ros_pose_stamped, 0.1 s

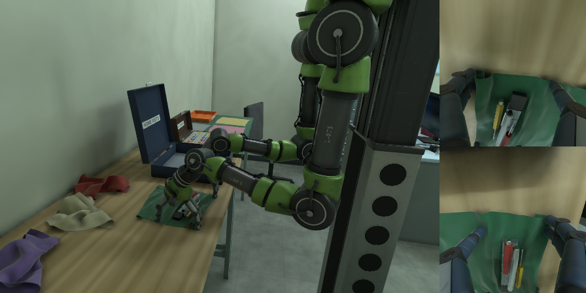R 450 -120 836, 0 0 -100, -100 -1 0, 99, tips 0 -56 146, 12 61 146, -12 60 147. L 470 97 834, 0 0 -100, 100 0 0, 122, tips 0 71 144, 12 -68 146, -12 -68 146. Base. Camera 219 847 1356, 15 -94 -31, -98 -18 5
right_pose: {position: {x: 0.4503, y: -0.1198, z: 0.8361}, orientation: {x: 0.709, y: -0.705, z: -0.001, w: 0.000}}
right_gripper: {position: 0.0991}
right_thumb: {thumb_x: 0.0000, thumb_y: -0.0558, thumb_z: 0.1458}
right_index: {index_x: 0.0115, index_y: 0.0607, index_z: 0.1460}
right_middle: {middle_x: -0.0115, middle_y: 0.0602, middle_z: 0.1465}
left_pose: {position: {x: 0.4698, y: 0.0969, z: 0.8342}, orientation: {x: -0.707, y: -0.707, z: 0.000, w: 0.000}}
left_gripper: {position: 0.1223}
left_thumb: {thumb_x: 0.0000, thumb_y: 0.0714, thumb_z: 0.1441}
left_index: {index_x: 0.0115, index_y: -0.0680, index_z: 0.1457}
left_middle: {middle_x: -0.0115, middle_y: -0.0682, middle_z: 0.1458}
base: {forward: 0.0000, left: 0.0000, turn_left: 0.000}

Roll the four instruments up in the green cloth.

right_pose: {position: {x: 0.4480, y: -0.1194, z: 0.8336}, orientation: {x: 0.710, y: -0.705, z: -0.001, w: 0.001}}
right_gripper: {position: 0.0806}
right_thumb: {thumb_x: 0.0000, thumb_y: -0.0523, thumb_z: 0.1457}
right_index: {index_x: 0.0115, index_y: 0.0554, index_z: 0.1470}
right_middle: {middle_x: -0.0115, middle_y: 0.0558, middle_z: 0.1474}
left_pose: {position: {x: 0.4654, y: 0.0966, z: 0.8297}, orientation: {x: -0.707, y: -0.707, z: 0.001, w: 0.001}}
left_gripper: {position: 0.1107}
left_thumb: {thumb_x: 0.0000, thumb_y: 0.0630, thumb_z: 0.1471}
left_index: {index_x: 0.0115, index_y: -0.0605, index_z: 0.1477}
left_middle: {middle_x: -0.0115, middle_y: -0.0608, middle_z: 0.1478}
base: {forward: -0.0001, left: -0.0001, turn_left: 0.000}
